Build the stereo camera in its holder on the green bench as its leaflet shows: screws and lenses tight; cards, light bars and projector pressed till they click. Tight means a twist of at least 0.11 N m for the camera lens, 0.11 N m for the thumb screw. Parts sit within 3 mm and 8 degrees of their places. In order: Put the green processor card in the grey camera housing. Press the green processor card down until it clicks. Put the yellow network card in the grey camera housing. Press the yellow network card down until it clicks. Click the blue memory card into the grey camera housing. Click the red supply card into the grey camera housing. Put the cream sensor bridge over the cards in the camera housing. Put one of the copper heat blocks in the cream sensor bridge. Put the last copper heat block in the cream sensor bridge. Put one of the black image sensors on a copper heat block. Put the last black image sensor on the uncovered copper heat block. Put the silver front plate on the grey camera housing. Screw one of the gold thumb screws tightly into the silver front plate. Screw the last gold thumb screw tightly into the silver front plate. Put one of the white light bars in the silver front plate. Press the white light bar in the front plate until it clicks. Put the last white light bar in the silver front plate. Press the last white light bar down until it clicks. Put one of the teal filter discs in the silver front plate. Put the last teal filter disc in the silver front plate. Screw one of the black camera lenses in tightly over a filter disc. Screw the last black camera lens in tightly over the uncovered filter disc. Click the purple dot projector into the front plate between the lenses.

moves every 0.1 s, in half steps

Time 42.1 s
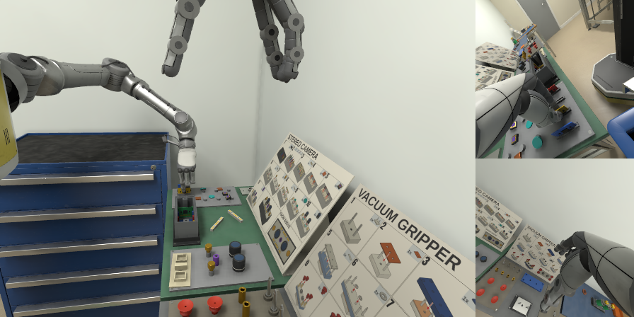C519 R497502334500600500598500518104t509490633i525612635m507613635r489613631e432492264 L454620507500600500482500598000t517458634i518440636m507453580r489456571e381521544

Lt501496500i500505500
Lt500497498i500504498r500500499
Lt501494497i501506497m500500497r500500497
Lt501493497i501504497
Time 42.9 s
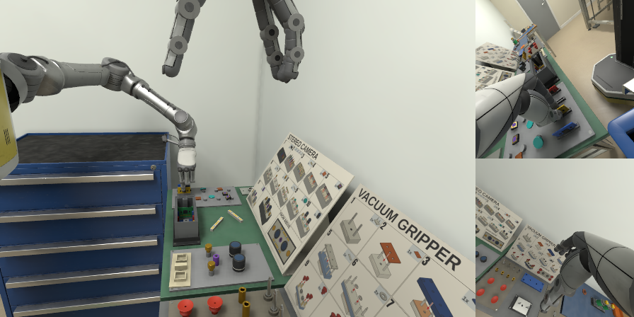C519 R498502334500600500598500518104t509490633i525612635m507613635r489613631e432492264 L454618506500600500482500598000t517456634i518442636m507453574r489456566e380520545

L500448488
L501452476498498500500t500495499i501506498m500499497r500499498
L507456462e508482498
L508462450498498500500e514484495
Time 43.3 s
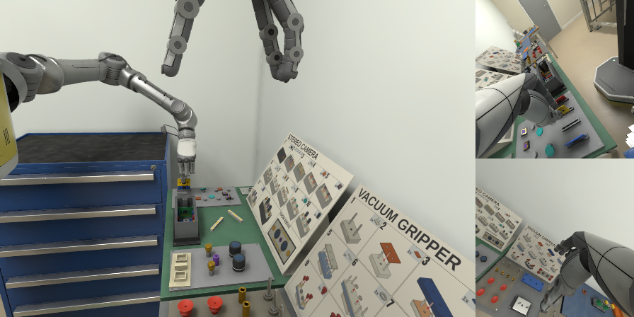C519 R497502334500600500598500518104t509490633i525612635m507613635r489613631e432491264 L455608502500600500481500598000t517456634i518442635m507452571r489455563e379515545

L512466432498498500500e522488493
L513470415498498500500e534492489
L519474405498498498500
L518480399498496498500
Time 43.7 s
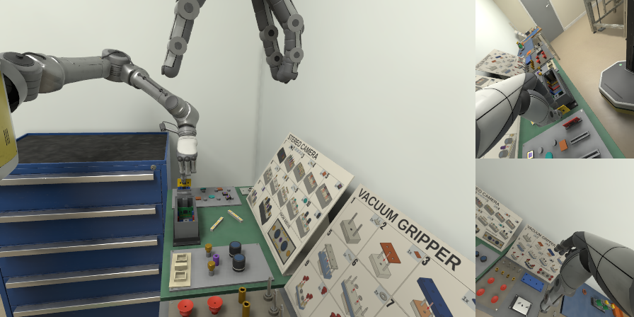C519 R497503334500600500598500518104t509490633i525612635m507613635r489613631e432492264 L457602488500600499480501598000t517456634i518442635m507452571r489455563e385513543

L516484397
L516490397496496500500
L518494397e565508472
L518496399496498498500e563506470
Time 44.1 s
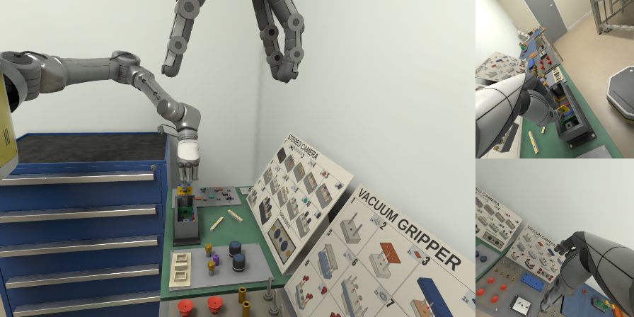C519 R497502334500600500598500518104t509490633i525612635m507613635r489613631e432491264 L462600463500600497477502597000t517456634i518442635m507452571r489455563e396514538

L516500401498498496500e567510464
L513508409498496498500
L512514432
L504522458
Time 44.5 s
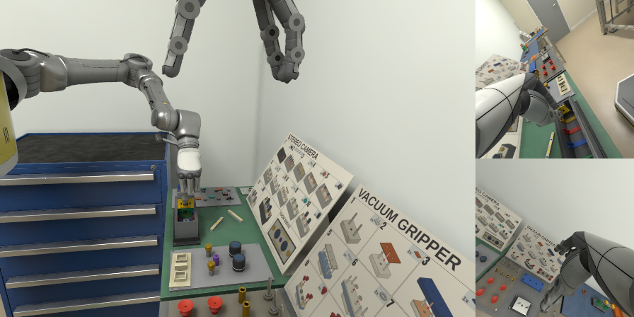C519 R498503334500600500598500518104t509490633i525612635m507613635r489613631e431491264 L466601444500600496475504597000t517456634i518442635m507452571r489455563e408516531

L499518482
hold
L498500502
hold
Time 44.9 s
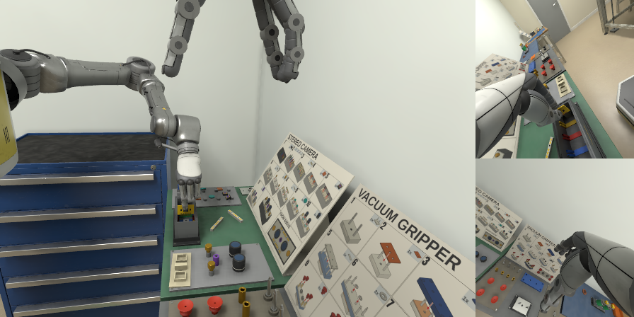C519 R497502334500600500598500518104t509490633i525612635m507613635r489613631e431491263 L466603442501600496475504597000t517456634i518442635m507452571r489455563e410518530

hold
L498500500
hold
hold
L496502504498506496500
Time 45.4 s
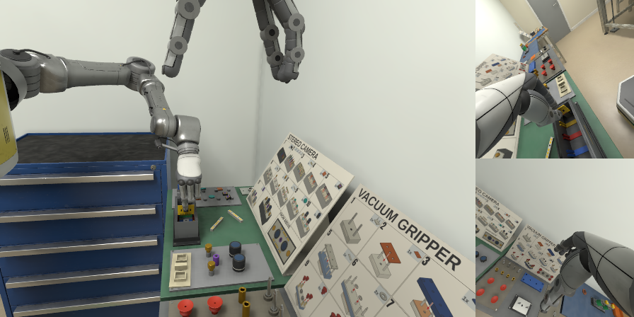C519 R498502334500600500598500518104t509490633i525612635m507613635r489613631e431491263 L466604442501600496475504597000t517456634i518442635m507452571r489455563e410519530

L496508506498510494500
L496518504
L496526500
L496524500
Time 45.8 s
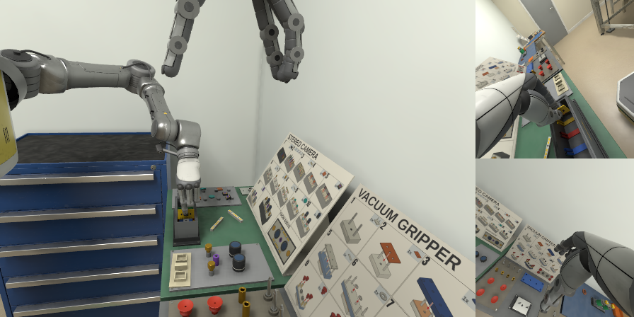C519 R497502334500600500598500518104t509490633i525612635m507613635r489613631e431491263 L466607443503600495479506598000t517456634i518442635m507452571r489455563e409521530

L498514500
L498510500
L496510500
L496508500
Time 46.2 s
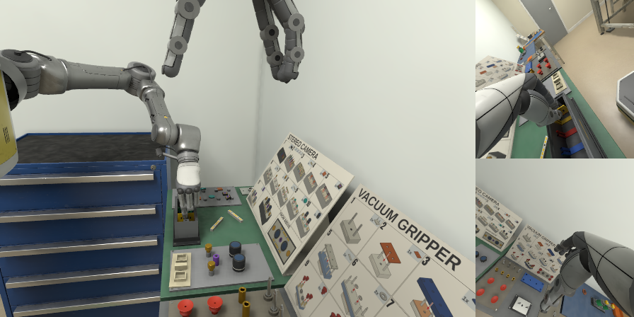C519 R497502334500600500598500518104t509490633i525612635m507613635r489613631e431491263 L466611443503600495479506598000t517456634i518442635m507452571r489455563e410523530

L498506500t500496498r500499500
Lt500496498
L498500500t500496499
Lt500495499
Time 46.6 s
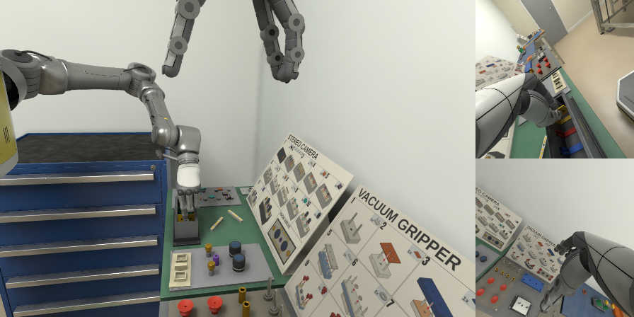C519 R498502334500600500598500518104t509490633i525612635m507613635r489613631e431491263 L466612443503600495479506598000t517457634i518442635m507452571r489454563e410524530

hold
hold
L498500502t500491497i501509497
L496502504t501489496i502511496m500500501
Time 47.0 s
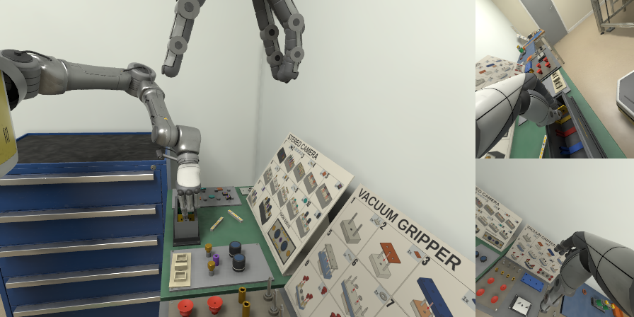C519 R497502334500600500598500518104t509490633i525612635m507613635r489613631e431491263 L466612443503600495479506598000t517456634i518442635m507452571r489454563e410524530

L496502504t500497499i501504499m500500501
Lt500501500i500499500m500500499
Lt500502500m500500499
Li500499500
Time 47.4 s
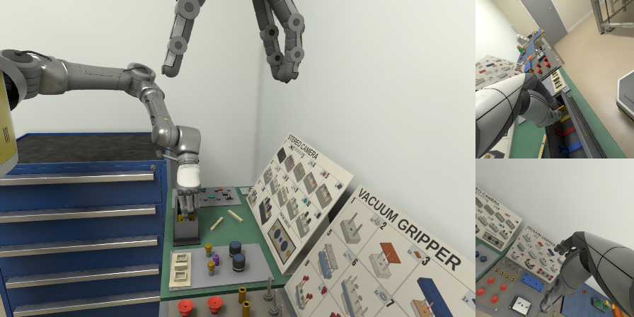C519 R498502334500600500598500518104t509490633i525612635m507613635r489613631e431491263 L466612443503600495479506598000t517458634i518441636m507452570r489454563e409524530

Lt500501500i500499500
Lt500503500i500497500
Lt499504500i499496499
Lm500500501r500500501
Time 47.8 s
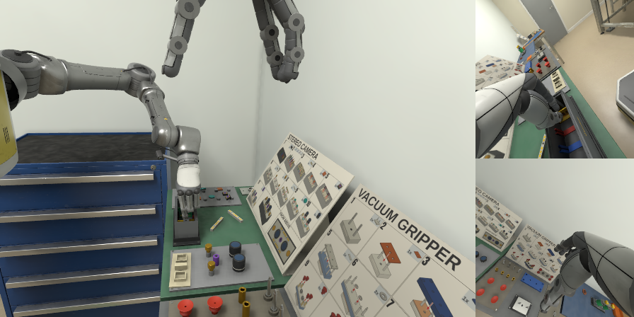C519 R498502334500600500598500518104t509490633i525612635m507613635r489613631e431491263 L466612443503600495479506598000t517461634i518439635m507452570r489454563e409524530

Li499496500m500500502r500501502
hold
L498494498i499496501
L498492500498500498500i499496502
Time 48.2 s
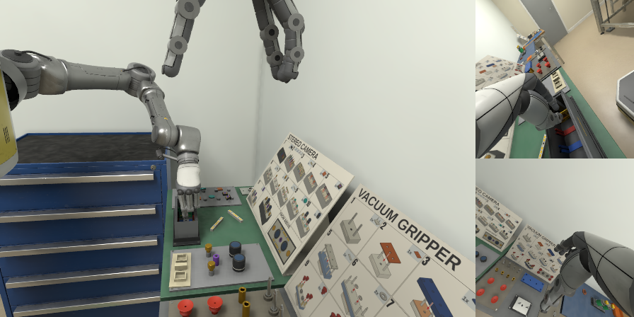C519 R497502334500600500598500518104t509490633i525612635m507613635r489613631e431491263 L466612443503600495479506598001t516462634i517438634m507452572r489455565e409524530

L498494508492502498500i500496502
L497500516484502499500i500496501
L495502518480502499500i500498500
L495502518480502499500t500501500i500501499m500500502r500501503
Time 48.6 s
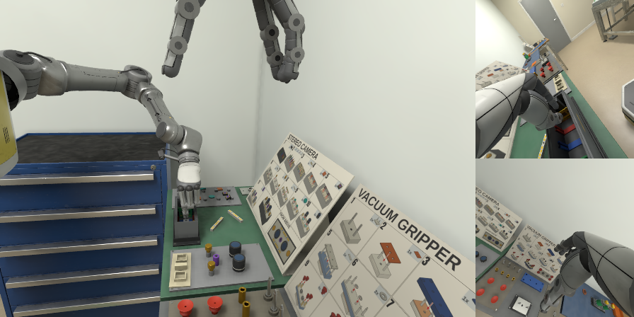C519 R498502334500600500598500518104t509490633i525612635m507613635r489613631e431491263 L466611446504598483481517597003t516462634i517434636m507452572r489455565e405526533

L497506514488502500500m500499503r500501504
L498510508m499499504r500501505
L498512500m499500502e506508496
L498512500500500500500m500500502r500500502e506508496
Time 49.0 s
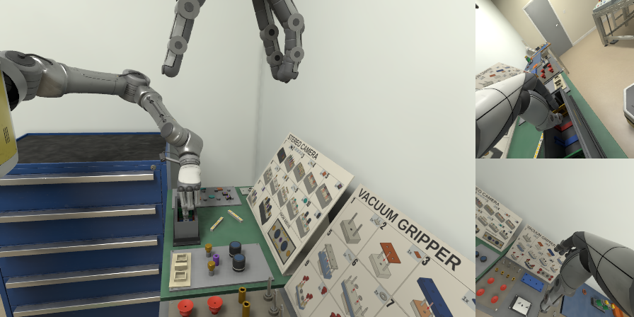C519 R498502334500600500598500518104t509490633i525612635m507613635r489613631e431491264 L466614447504598480482521596003t516463634i517435635m506452576r489457570e403530534

L498512500m500500502e508510494
L496512500
L496514500m500500502
L496518500i499500501m500501501
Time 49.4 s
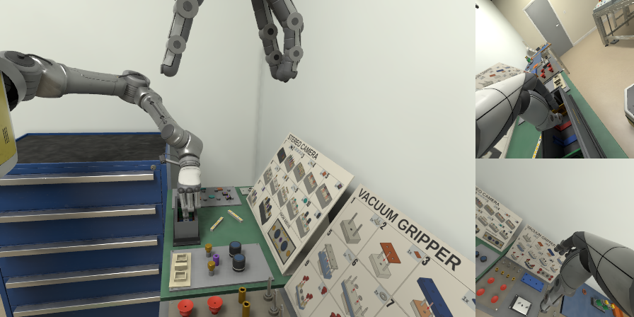C519 R497502334500600500598500518104t509490633i525612635m507613635r489613631e432491264 L466615447505598479482522596003t516463634i517436635m507452579r489457571e403531533

Lm500501501
Li499499501m500501501
L498518502i499498501
hold
L498514502
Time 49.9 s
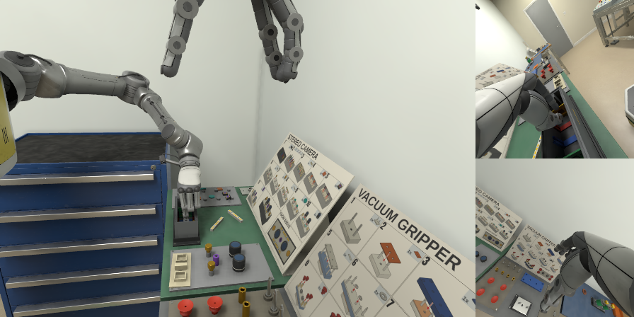C519 R497502334500600500598500518104t509490633i525612635m507613635r489613631e432491264 L466615447505598478482522596002t516463634i517437635m507453580r489457571e403531533

L498496502i499497501
L496474502
L496456508
L493450522504500500500t500502500i500499499
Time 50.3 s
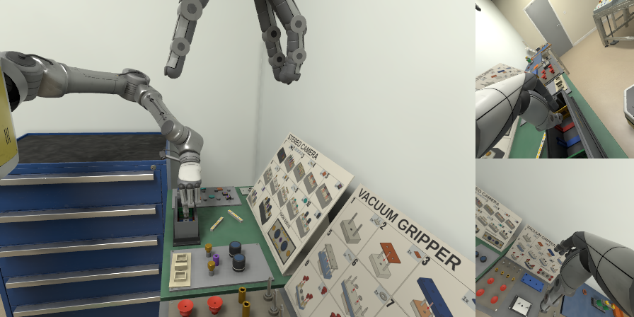C519 R498503334500600500598501518104t509490633i525612635m507613635r489613631e432491264 L466610448504598479481521596003t516463634i517434636m507453580r489457571e402528535

L486460545504500500500
L482472569506500502500e465470521
L479484589508500502500e455476524
L480492603508500502500e451478524
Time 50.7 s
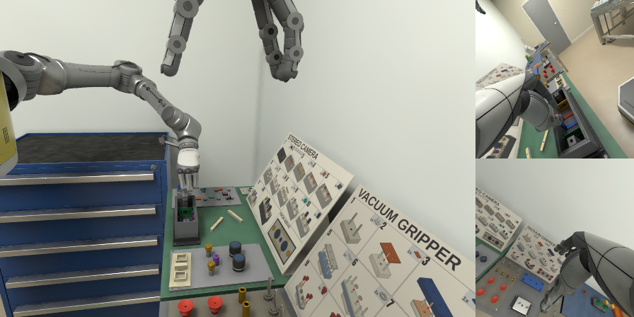C519 R497502334500600500598500518104t509490633i525612635m507613635r489613631e431491264 L463604461504599484481517597005t516465634i517434635m507453580r489457571e394521539

L478500607508500504500
L478500607510500504500
L476502607512500504500
L476502607512500504500
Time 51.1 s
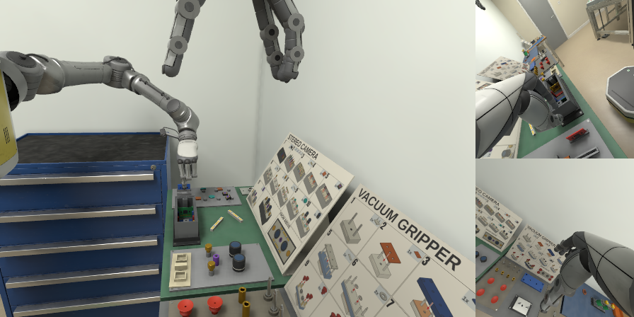C519 R498502334500600500598500518104t509490633i525612635m507613635r489613631e432491264 L459604481503599489481511598005t516465634i517434635m507453580r489457571e383518544

L478504607510500504500e472484507
L480508605510502502500
L479516595510502502500
L481522583508500502500
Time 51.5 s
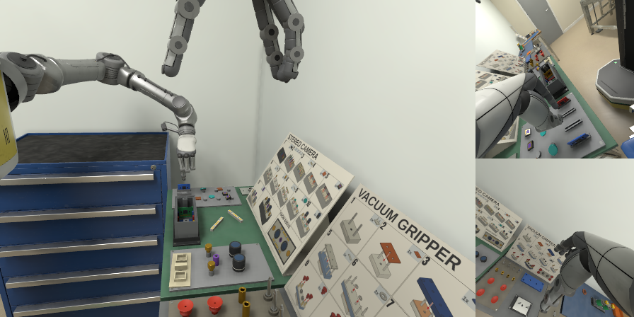C519 R497502334500600500598500518104t509490633i525612635m507613635r489613631e432491264 L454606504501600496481504598005t516465634i517434635m507453580r489457571e376516546

L486530559506500502500
L491534532504500502500
L496524512
hold
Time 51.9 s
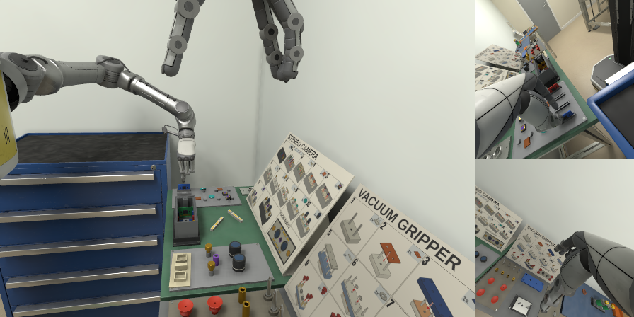C519 R497502334500600500598500518104t509490633i525612635m507613635r489613631e432491264 L452613515500600499481501598005t516465634i517434635m507453580r489457571e375519546

L498500500
hold
hold
hold
hold
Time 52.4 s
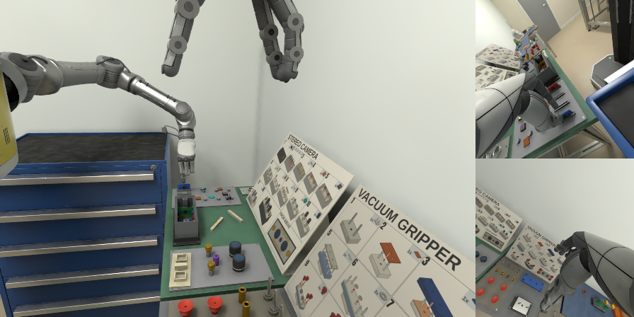C519 R497502334500600500598500518104t509490633i525612635m507613635r489613631e432491264 L452613516500600500481500598005t516465634i517434635m507453580r489457571e375519546

L498510498
L498522498
L498524500502500500500
L498518500
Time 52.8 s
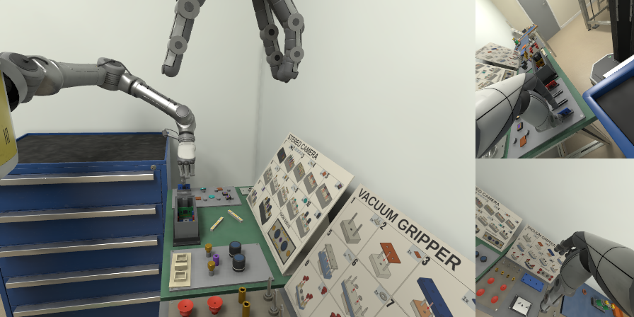C519 R497502334500600500598500518104t509490633i525612635m507613635r489613631e432491264 L452616516500600500481500598005t516465634i517434635m507453580r489457571e376521546

L498516498
L498514498e510506498
L498508498e510500498
hold
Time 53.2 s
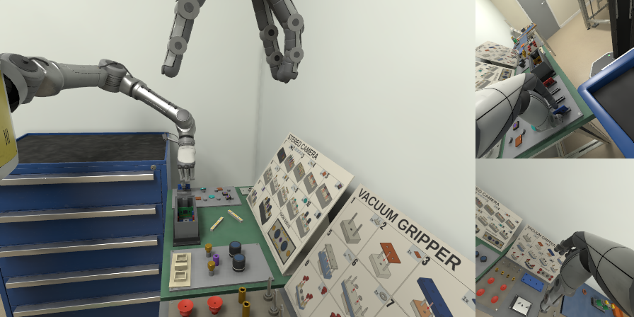C519 R497502334500600500598500518104t509490633i525612635m507613635r489613631e432492264 L452620516500600501481499598005t516465634i517434635m507453580r489457571e378522545

hold
Lt500499500i500501500
Lt500496500i500504500
hold
Lt501496500i501504500
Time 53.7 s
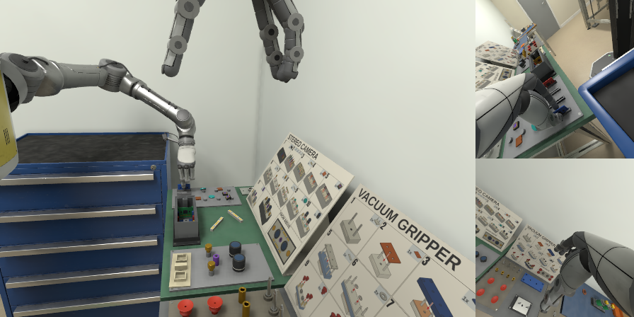C519 R497502334500600500598500518104t509490633i525612635m507613635r489613631e432492264 L452620515500600501481499598001t516462634i517437635m507453580r489457571e378522545

Lt500497500i500504500
Lt500497500i500504500
Lt500497500i500504500
Lt501497500i501504500
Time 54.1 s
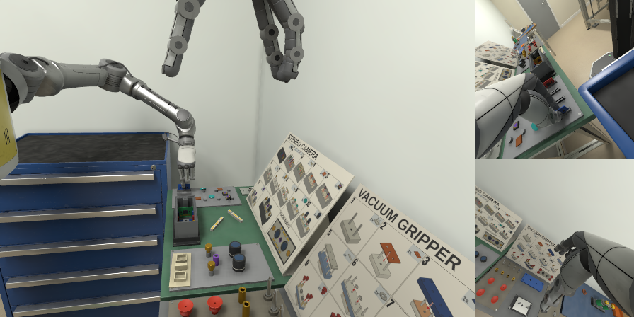C519 R497502334500600500598500518104t509490633i525612635m507613635r489613631e432492264 L452620515500600501481499598000t517459634i517441635m507453580r489457571e378522545

Lt501496500i501504500
Lt500498499i500503499
Lt500495498i501506497m500500497r500500498
Lt500495498i501506497r500500497
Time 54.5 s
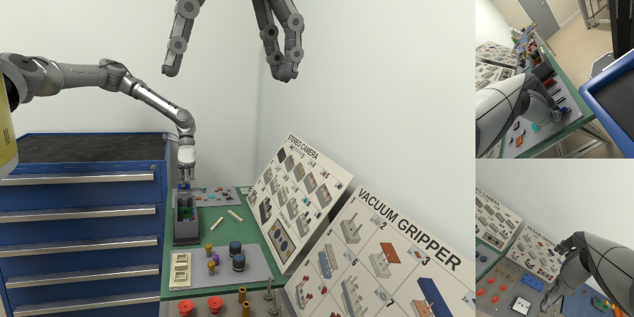C519 R497502334500600500598500518104t509490633i525612635m507613635r489613631e432492264 L452619515500600501481499598000t517459634i518444636m507453580r489457571e378522545

Lt501490497i501505498m500500497r500500497
L498496500t501490498m500500497r500500497
L498480498m500500497r500500497
L500464492
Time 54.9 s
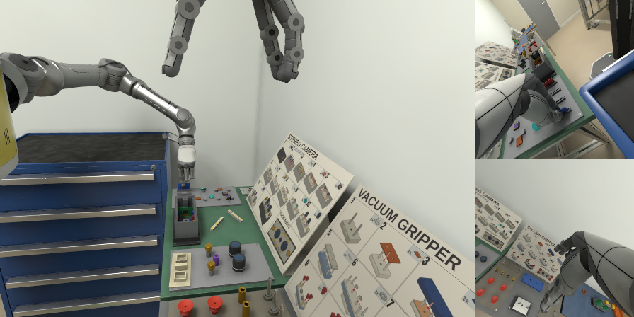C519 R498502334500600500598500518104t509490633i525612635m507613635r489613631e432492264 L452618515500600501481499598000t517459635i518446635m507453575r489456566e377521545

L503456470500498500500m500500497r500499497
L508458446
L515462423500498500500
L517468409498498500500m500499498r500499499
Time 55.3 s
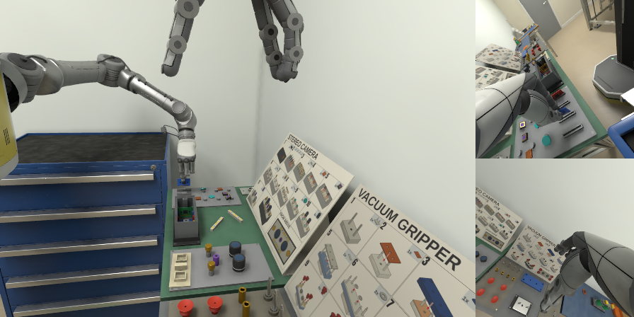C519 R497502334500600500598500518104t509490633i525612635m507613635r489613631e432492264 L454610505500600501480499598000t517459635i518446635m507453572r489456563e378517545

L518470401498496500500e536492491
Re500494500 L518470401e538488489
L516470399500496498500e542494486
L516472401500496498500e543498484
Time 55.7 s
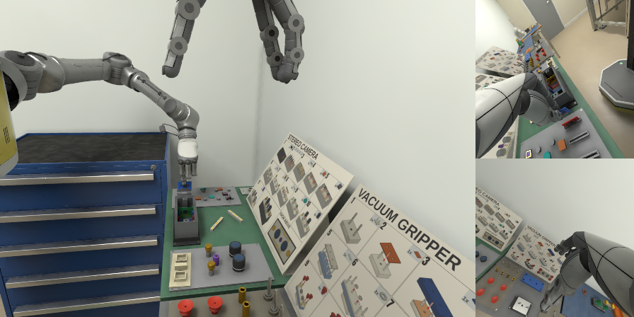C519 R498503334500600500598500518104t509490633i525612635m507613635r489613631e431491264 L458605487500600501478499598000t517459635i518446635m507452570r489455563e385515543

L516472401498496500500e551498480
L516476401498496500500
L515488409
L513498423498498498500t502490497i500503499
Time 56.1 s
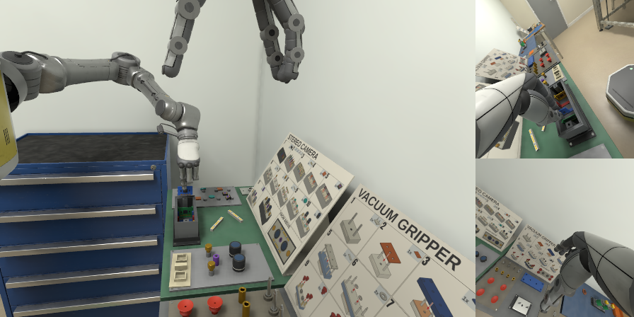C519 R498502334500600500598500518104t509490633i525612635m507613635r489613631e431491264 L462599464499600501475499597000t517459635i518446635m507452570r489455563e395515539

L508514450498498498500
L503524472
L498520490
L498508498
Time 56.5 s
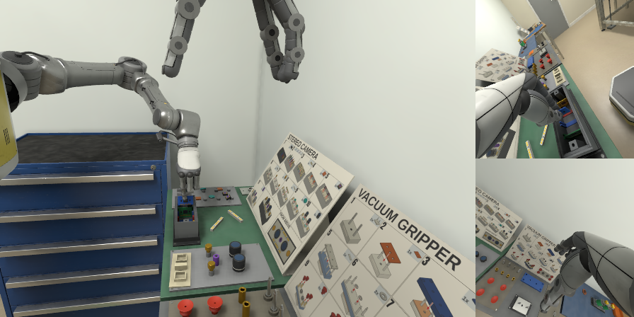C519 R498502334500600500598500518104t509490633i525612635m507613635r489613631e431491264 L464603456500600500474500597000t517458635i518445635m507452570r489455563e400519536

hold
L498500500
hold
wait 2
L496502502502498500500
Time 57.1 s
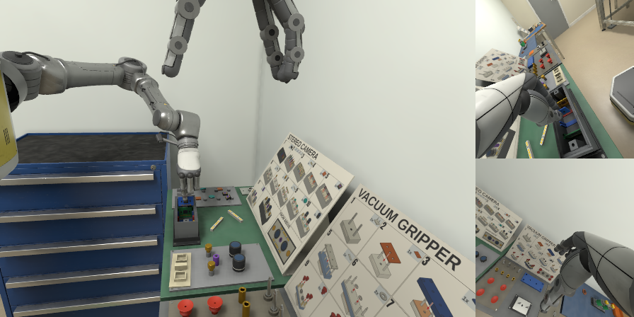C519 R498502334500600500598500518104t509490633i525612635m507613635r489613631e431491264 L464604456500600500474500597000t517458635i518445635m507452570r489455563e400519536

L496508502
L498518500500498498500
L498524500
L498520500
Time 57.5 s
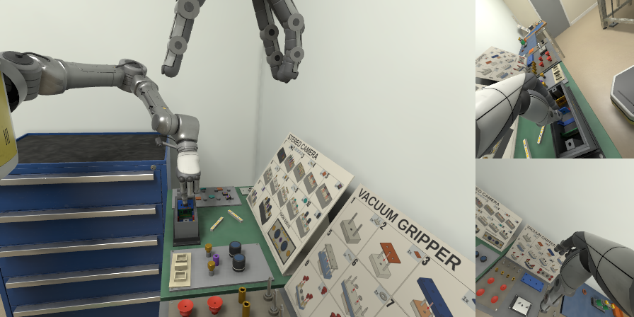C519 R497502334500600500598500518104t509490633i525612635m507613635r489613631e431491264 L464607456500600500473500596000t517458635i518445635m507452570r489455563e400521536

L498514500
L498510500
L498510500
L498508500
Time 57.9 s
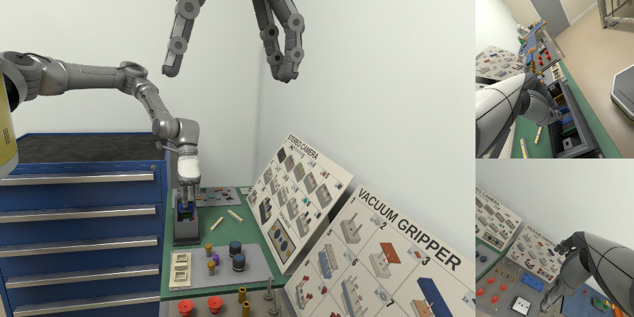C519 R497502334500600500598500518104t509490633i525612635m507613635r489613631e431491264 L464610456501600500473500596000t517458635i518445635m507452570r489455563e401523536

L496510502
hold
hold
hold
hold
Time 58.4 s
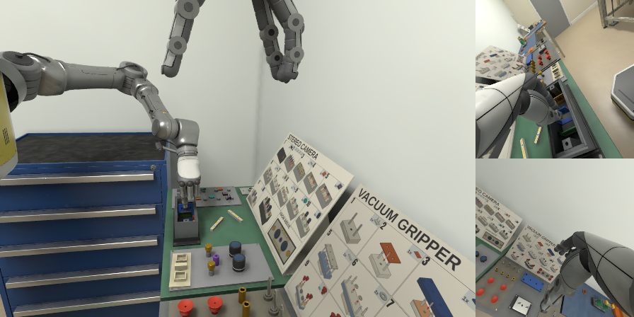C519 R497502334500600500598500518104t509490633i525612635m507613635r489613631e431491264 L464610456501600500473500596000t517458635i518445635m507452570r489455563e401523536

L498500500
L498492500e508490496
L498486500
L496480500
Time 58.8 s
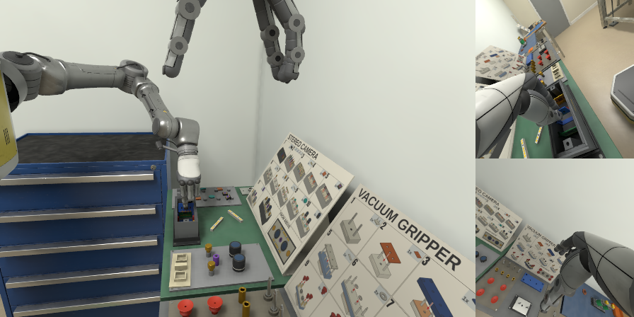C519 R498503334500600500598500518104t509490633i525612635m507613635r489613631e431491264 L464609456500600500473500596000t517458635i518445636m507452570r489455563e401521536

hold
hold
L498498500
hold
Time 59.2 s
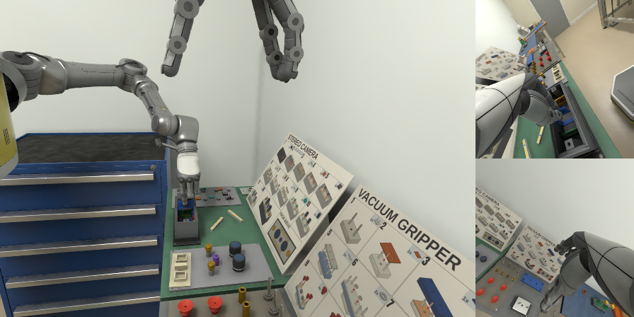C519 R497502334500600500598500518104t509490633i525612635m507613635r489613631e431491264 L464607456501600500473500596000t517458635i518445636m507452570r489455563e401521536

hold
hold
hold
L498502502500504504500
